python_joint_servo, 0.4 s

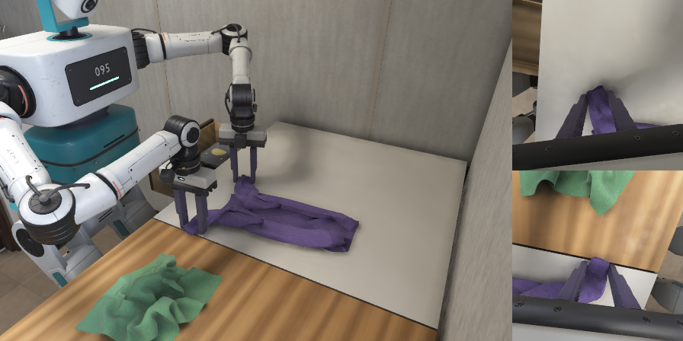R joints 63 24 -73 106 -112 101 169, 405 -68 814, 1 0 -100, -100 6 0, 44. L joints 94 43 -108 108 -93 74 168, 431 186 814, 1 0 -100, 97 23 1, 41. Torso joints 321. Base. Camera 841 -700 1417, -33 79 -51, 92 38 -1
right.servo_j([1.107, 0.421, -1.270, 1.842, -1.960, 1.763, 2.944])
right.gripper.move(0.044)
left.servo_j([1.638, 0.750, -1.892, 1.885, -1.615, 1.291, 2.933])
left.gripper.move(0.041)
torso.move(0.321)
base.move(0.000, 0.000, 0.000)

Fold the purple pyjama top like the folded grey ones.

right.servo_j([1.108, 0.420, -1.271, 1.836, -1.958, 1.763, 2.939])
right.gripper.move(0.035)
left.servo_j([1.633, 0.746, -1.894, 1.876, -1.608, 1.293, 2.927])
left.gripper.move(0.033)
